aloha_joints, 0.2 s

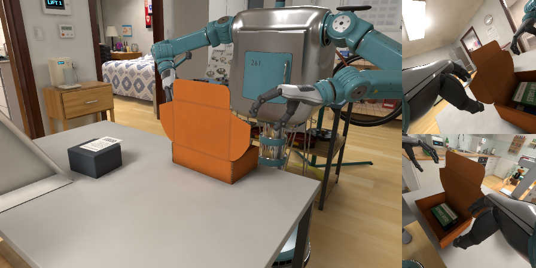R joints 60 59 -63 115 79 -49 34, 451 -145 177, -21 43 -88, 90 43 -1, 79, tips 15 0 124, 21 94 126, 4 94 125. L joints 30 63 -35 114 90 -23 -13, 500 194 205, 28 -54 -80, -70 45 -55, 72, tips 15 -3 125, 21 -91 126, 4 -91 125. Torso joints 329. Base. Camera 1159 505 415, -73 -59 -34, -63 78 1
[0.525, 1.096, -0.609, 1.982, 1.579, -0.395, -0.218, 0.76, 0.015, -0.003, 0.125, 0.021, -0.091, 0.126, 0.004, -0.091, 0.125, 1.054, 1.032, -1.101, 2.014, 1.370, -0.848, 0.587, 0.82, 0.015, 0.000, 0.124, 0.021, 0.094, 0.126, 0.004, 0.094, 0.125, 0.329, 0.000, 0.000, 0.000]

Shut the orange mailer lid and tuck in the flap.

[0.393, 0.943, -0.416, 1.883, 1.954, -0.400, -0.664, 0.79, 0.015, -0.001, 0.125, 0.021, -0.093, 0.126, 0.004, -0.093, 0.125, 0.959, 1.099, -0.978, 1.898, 1.733, -0.761, 0.178, 0.82, 0.015, 0.000, 0.124, 0.021, 0.094, 0.125, 0.004, 0.094, 0.125, 0.330, 0.000, 0.000, 0.000]
